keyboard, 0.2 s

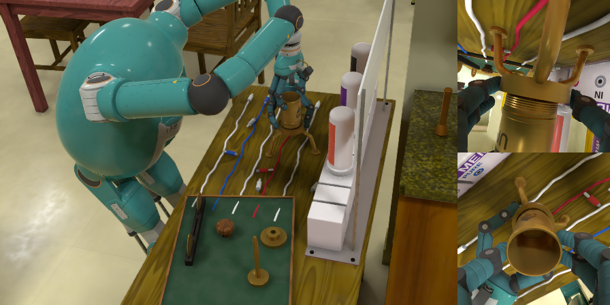R 90 882 1329, 0 100 1, -77 0 -64, 46, tips 0 -32 145, 12 31 147, -12 30 146. L 92 962 1331, -5 45 -89, 99 14 1, 71, tips 0 43 147, 12 -40 149, -12 -51 147. Base. Camera 1046, -5 62 78, 100 9 0

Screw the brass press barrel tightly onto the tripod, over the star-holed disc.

R> f5 q2 x15 L> x15
